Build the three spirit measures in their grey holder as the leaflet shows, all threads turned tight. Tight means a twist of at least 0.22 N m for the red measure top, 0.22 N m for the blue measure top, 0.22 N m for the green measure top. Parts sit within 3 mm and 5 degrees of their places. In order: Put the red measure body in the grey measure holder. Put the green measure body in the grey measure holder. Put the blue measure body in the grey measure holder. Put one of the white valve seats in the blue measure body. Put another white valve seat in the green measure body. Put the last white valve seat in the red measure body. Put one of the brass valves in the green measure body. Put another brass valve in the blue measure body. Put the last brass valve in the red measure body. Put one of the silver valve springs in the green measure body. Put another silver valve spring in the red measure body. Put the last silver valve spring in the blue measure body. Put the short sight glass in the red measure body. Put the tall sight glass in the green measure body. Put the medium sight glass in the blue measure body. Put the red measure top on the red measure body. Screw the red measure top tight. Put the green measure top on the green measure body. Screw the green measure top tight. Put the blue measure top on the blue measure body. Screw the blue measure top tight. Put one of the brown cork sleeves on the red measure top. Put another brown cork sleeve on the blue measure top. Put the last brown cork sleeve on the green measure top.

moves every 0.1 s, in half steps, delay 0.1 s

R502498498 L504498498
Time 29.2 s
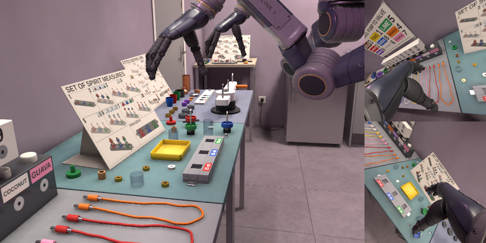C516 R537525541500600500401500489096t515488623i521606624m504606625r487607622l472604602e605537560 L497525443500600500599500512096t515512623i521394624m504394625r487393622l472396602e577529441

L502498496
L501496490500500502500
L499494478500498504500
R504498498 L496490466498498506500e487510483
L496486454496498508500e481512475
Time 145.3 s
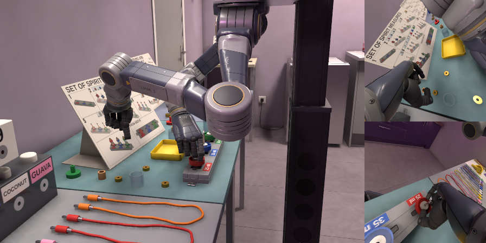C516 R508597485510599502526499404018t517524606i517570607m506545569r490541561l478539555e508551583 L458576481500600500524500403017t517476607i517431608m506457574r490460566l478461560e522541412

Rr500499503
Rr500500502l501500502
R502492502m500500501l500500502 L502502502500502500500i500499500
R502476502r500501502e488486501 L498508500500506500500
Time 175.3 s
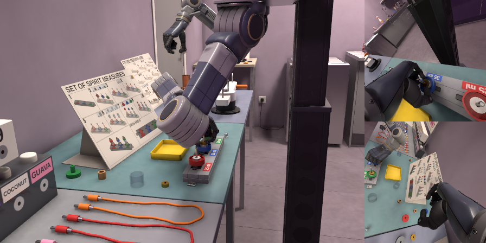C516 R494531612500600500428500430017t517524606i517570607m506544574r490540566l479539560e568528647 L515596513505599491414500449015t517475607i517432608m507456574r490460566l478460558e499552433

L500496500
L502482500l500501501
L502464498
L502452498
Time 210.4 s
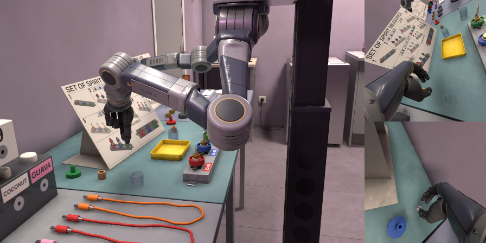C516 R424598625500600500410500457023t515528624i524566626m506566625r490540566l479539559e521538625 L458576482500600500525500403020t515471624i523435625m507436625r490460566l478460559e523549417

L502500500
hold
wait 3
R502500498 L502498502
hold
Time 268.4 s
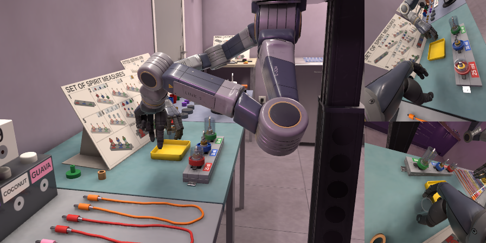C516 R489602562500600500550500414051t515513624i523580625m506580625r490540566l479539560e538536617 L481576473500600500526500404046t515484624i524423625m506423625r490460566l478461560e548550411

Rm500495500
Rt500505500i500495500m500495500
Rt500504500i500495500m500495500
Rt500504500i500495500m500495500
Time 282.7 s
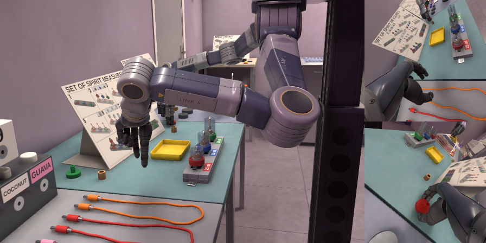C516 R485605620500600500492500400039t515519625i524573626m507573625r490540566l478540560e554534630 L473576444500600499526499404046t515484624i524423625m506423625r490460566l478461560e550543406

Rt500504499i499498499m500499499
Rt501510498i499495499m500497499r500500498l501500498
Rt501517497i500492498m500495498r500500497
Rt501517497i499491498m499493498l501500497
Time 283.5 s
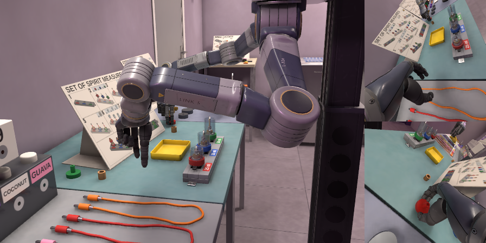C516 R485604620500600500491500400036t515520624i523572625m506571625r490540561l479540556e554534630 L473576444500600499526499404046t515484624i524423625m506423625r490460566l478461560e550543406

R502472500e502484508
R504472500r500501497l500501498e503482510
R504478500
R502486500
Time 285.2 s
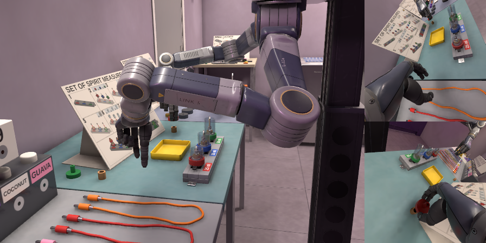C516 R489590583500600500511500401036t515520624i523572625m506571625r490543556l478541551e555532631 L473576444500600499526499404046t515484624i524423625m506423625r490460566l478461560e550543406

R517482401500492500500e471500483
R517480401498494500500e467502480
R517482401498496500500e465502476
R517482401500496500500e461500472
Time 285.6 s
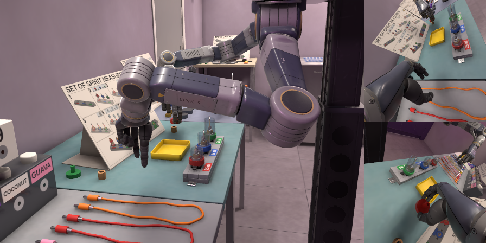C516 R493586560500600500516500401036t515520624i523572625m506571625r490543556l478541551e548532627 L473576444500600499526499404046t515484624i524423625m506423625r490460566l478461560e550543406

R519482401500496500500e456498468
R519484401498496500500e454498464
R519484401498496502500e454496460
R521484403498496502500e452494454
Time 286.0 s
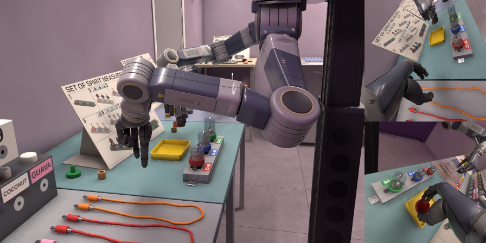C516 R496583541500600500519500402036t515520624i523572625m506571625r490543556l478541551e540531621 L473576444500600499526499404046t515484624i524423625m506423625r490460566l478461560e550543406

R521484403498494500500e451494448
R523484403500492500500e451494440
R525484403500492502500t500516497m501493498e453492436
R525484403498492502500e454490432
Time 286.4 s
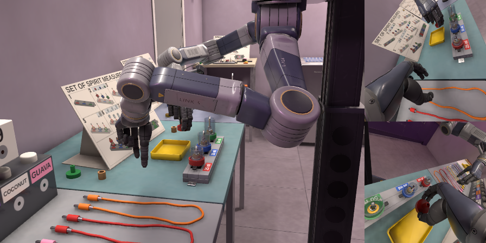C516 R501580516500600500524500403036t515520624i523572625m506571625r490543556l478541551e526529606 L473576444500600499526499404046t515484624i524423625m506423625r490460566l478461560e550543406

R525484405498492500500e458490428
R525486409498490500500e464492424
R524492419498490500500e472494427
R521496433500492500500
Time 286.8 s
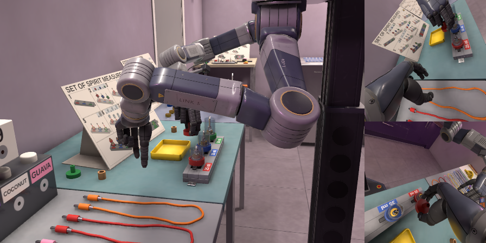C516 R506577494500600500532500405036t514520624i523572625m507571625r490543556l478541551e518527590 L473576443500600499526500404046t515484624i524423625m506423625r490460566l478461560e550543406

R514504453
R511512471498496502500
R507512488
R504510498
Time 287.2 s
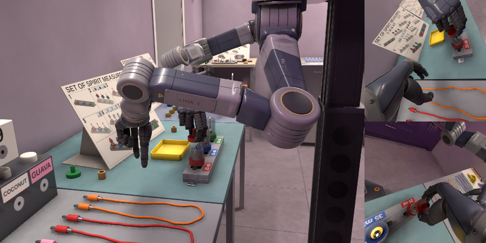C516 R508579485500600500535500406036t514520624i523572625m507571625r490543556l478541551e517528582 L473576443500600499526500404046t515484624i524423625m506423625r490460566l478461560e550543406

R500508502
R502504502
R502502502t502517497
hold
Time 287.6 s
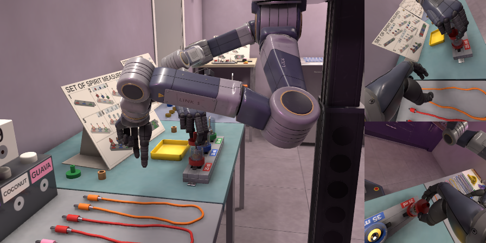C516 R508580484500600499535500406036t514520624i523572625m507571625r490543556l478541551e517528582 L473576444500600499526500404046t515484624i524423625m506423625r490460566l478461560e550543406

hold
hold
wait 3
R504498504
hold
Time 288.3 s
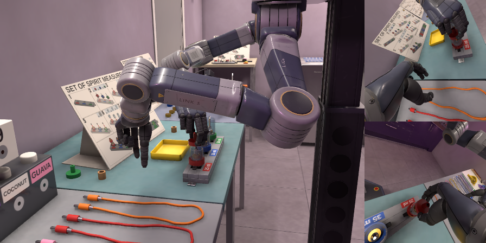C516 R508580485500600499535499406036t515520624i523572625m507571625r490543556l478541551e517528583 L473576444500600499526500404046t515484624i524423625m506423625r490460566l478461560e550543406

R502500502
hold
hold
R504500502
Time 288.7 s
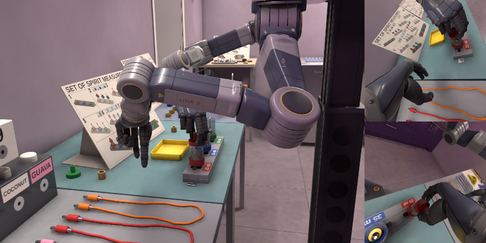C516 R508580485500600499535499406036t515520624i523572625m507571625r490543556l478541551e517529583 L473576444500600499526500404046t515484624i524423625m506423625r490460566l478461560e550543406

R504502504
R504504504
R502504502
R502504502
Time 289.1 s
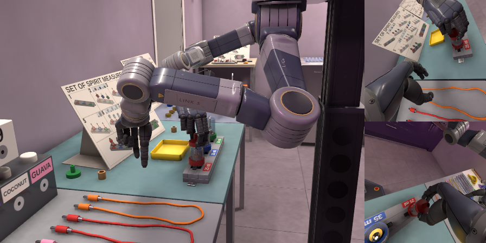C516 R508581485500600499535499406036t515520624i523572625m507571625r490543556l478541551e517529583 L473576444500600499526500404046t515484624i524423625m506423625r490460566l478461560e550543406

R502504502
R502504502
R502504502
R504504502
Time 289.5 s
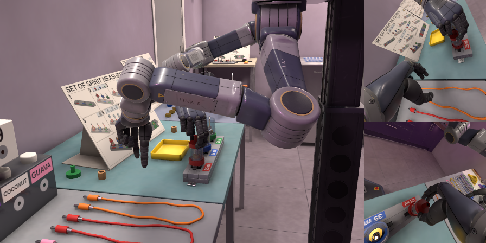C516 R508583485499600499535499406036t515520624i523572625m507571625r490543556l478541551e518530583 L473576444500600499526500404046t515484624i524423625m506423625r490460566l478461560e550543406

R504504502
hold
R502502502
Rt503517497m499493498
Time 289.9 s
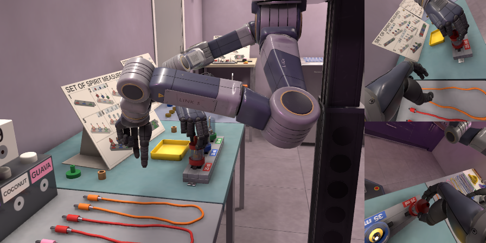C516 R508583485500600499535499406036t515520624i523572625m507571625r490543556l478541551e518530583 L473576444500600499526500404046t515484624i524423625m506423625r490460566l478461560e550543406

hold
hold
hold
hold
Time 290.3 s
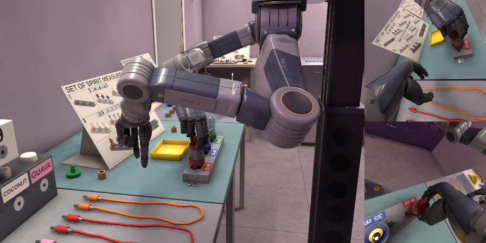C516 R508583485499600499535500406036t516520625i523572625m506571625r490543556l478541551e518530583 L473576444500600499526500404046t515484624i524423625m506423625r490460566l478461560e550543406

R504498500500514500500t501518496i499491499
R504498500500530500500e501492516
R502500502500546500500
R502500502500556500500
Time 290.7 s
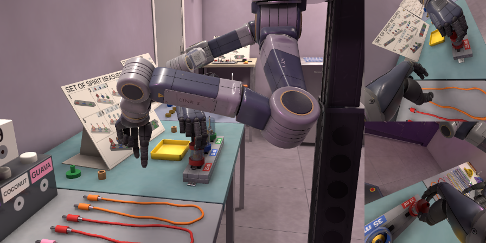C516 R508583485500600500520500402036t515521624i523572626m506572625r490543556l478541551e518530585 L473576444500600499526500404046t515484624i524423625m506423625r490460566l478461560e550543406

R502500502500562500500i499490498m500491497
R502500502500564500500
R504500502500564500500e500502500
R504500502500564500500
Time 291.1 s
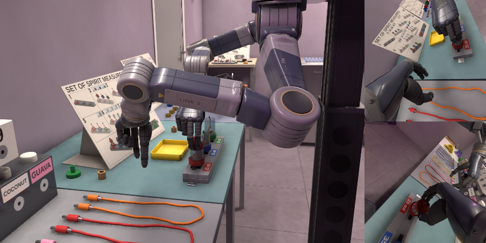C516 R508583485500600500474500404036t514521624i524572626m506572625r490543556l478541551e518528589 L473576443500600500526500404046t515484624i524423625m506423625r490460566l478461560e550543406

R502500502500564500500
R502500502500564500500
R502500502502564500500
R504500502502564500500e501522450
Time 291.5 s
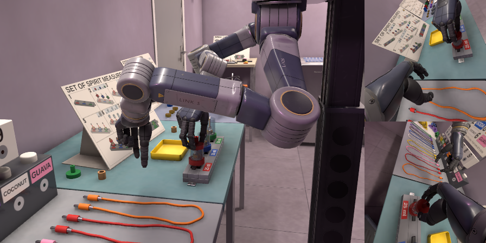C516 R508583485500600499432499427036t514521624i524572626m506572625r490543556l478541551e520534585 L473576444500600500526500404046t515484624i524423625m506423625r490460566l478461560e550543406

R504500502502564500500
R504500502502564500500
R504500502502564500500e505514436
R504500502502562500500t503518496m500492497
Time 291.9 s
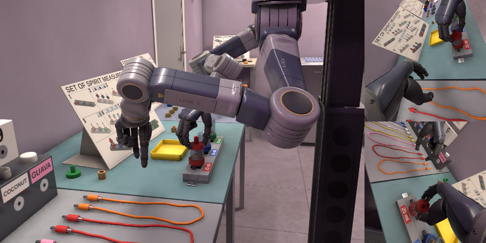C516 R508583485500600500405499468036t515521624i524572626m506572625r490543556l478541551e521539573 L473576443500600499526500404046t515484624i524423625m506423625r490460566l478461560e550543406

R504500502502562500500
R504500504500562500500e511506437
R504500504500550500500
R504500502502534500500t502513497i499492498m500494498
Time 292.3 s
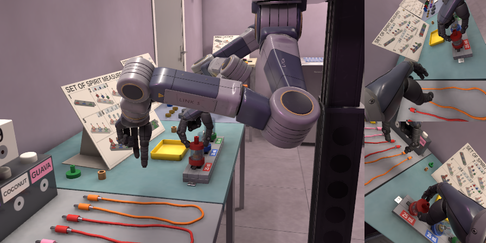C516 R508583485499600500401499514036t515521624i524572626m507572625r490543556l478541551e523541560 L473576443500600499526499404046t515484624i524423625m506423625r490460566l478461560e550543406

R504500502502518500500t500505499i500497499m500498499
Rt500499500i500501500m500501500
R502500502500498498500t500498500i500502500m500502500
R502500502500494498500t500497500i500503500m500503500
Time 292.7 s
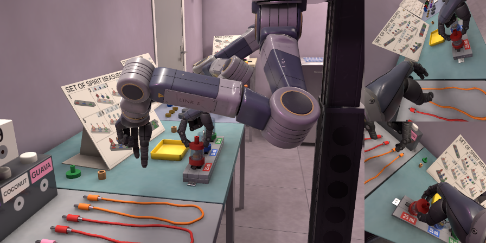C516 R508583485500600501403500524040t515519624i524574626m507573625r490543556l478541551e524542555 L473576444500600499526500404046t515484624i524423625m506423625r490460566l478461560e550543406

R502502502500486500500t500496500i500504500m500504500
R502506502500478502500t500494500i500508500m500507500r500498504l500499501
R502504502500470500500t500496500m500505500r500499504l501498505
R502500500500460500500i500503500r500498507l500499504
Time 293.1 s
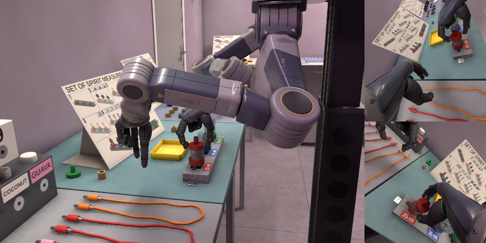C516 R508585485500600501401499512050t515514624i524580626m507579625r490542558l478541552e523542558 L473576444500600500526500404046t515484624i524423625m506423625r490460566l478461560e550543406

R502498500498444500500l500499503e487486555
R502498502498430500500r500500504l500500502
R502498504500424500500r500500502
R504498502500422500500r500500502l501500502e492476571
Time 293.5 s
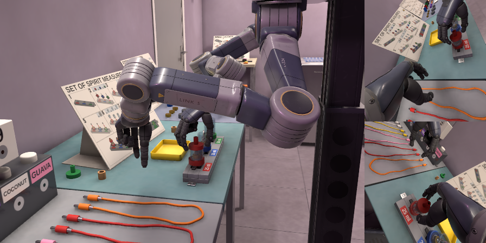C516 R508585485499600501408500460052t515513624i524581626m507580625r490541564l478540557e521539574 L473576444500600499526500404046t515484624i524423625m506423625r490460566l478461560e550543406

R504498500498422500500
R502498500498422500500r500500502l500500502
R502498502500422500500e490458547
R502498502500424498500
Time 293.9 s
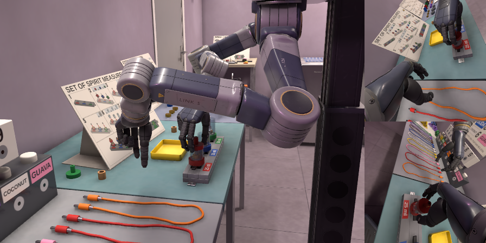C516 R508585485499600501448500415053t515513624i524581626m507580625r490541566l478540559e519532586 L473576444500600500526500404046t515484624i524423625m506423625r490460566l478461560e550543406

R500498502498426498500l501500501
R500498502498428500500e488464505
R500498500498430500500
R502498500498430498500
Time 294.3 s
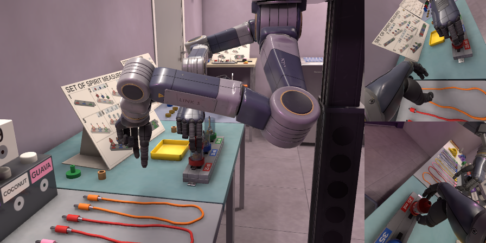C516 R508585485499600500494500400053t515513624i524581626m507580625r490541566l479540559e517525588 L473576444500600499526500404046t515484624i524423625m506423625r490460566l478461560e550543406

R504498500500428498500
R502498500500424500500e493508450
R502498502500422500500
R502498502498422500500
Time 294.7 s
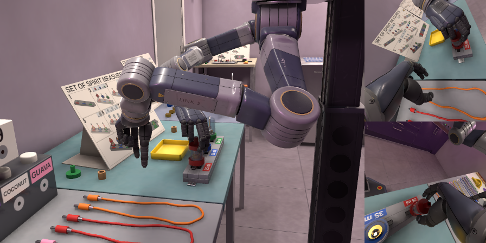C516 R508585485500600500548500412053t515513624i524581626m507580625r490541566l479540559e516527581 L473576444500600499526499404046t515484624i524423625m506423625r490460566l478461560e550543406

R504498500498422500500e492486422
R504500502500422502500t500501500i500499500m500499500
R502498502500432502500t500509500i500491500m500491500
R502498502500450500500t500503500i499498500m499499500
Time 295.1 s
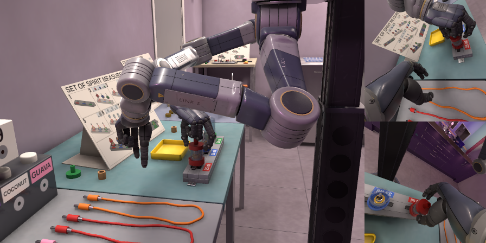C516 R508584485501600499591499459049t515515624i524579626m507578625r490541566l479540559e515524561 L473576443500600499526500404046t515484624i524423625m506423625r490460566l478461560e550543406

R502498502500470500500t500509499i499496499m499496499r500500498l500500499
Rt500504500i500495500m500495500r500499500l500499500
Ri500495500m500496500
R502500502500502502500t500498500i500496500m500501500
